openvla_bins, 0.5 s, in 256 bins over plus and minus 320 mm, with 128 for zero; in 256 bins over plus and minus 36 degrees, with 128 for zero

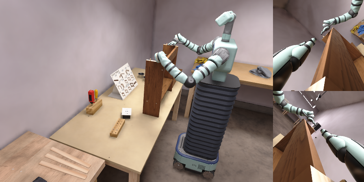R 358 -428 1987, -36 93 1, -47 -17 -86, 25, tips 47 87 63, 23 121 81, 4 129 86. L 210 -254 1651, 3 49 87, -12 87 -48, 24, tips 47 -87 62, 23 -120 81, 3 -129 86. Base. Camera 1787, 4 -88 -47

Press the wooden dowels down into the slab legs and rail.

129 132 130 128 128 128 78 128 128 128 128 128 128 128 128 128 129 132 130 128 128 128 77 128 128 128 128 128 128 128 128 128 128 128 128
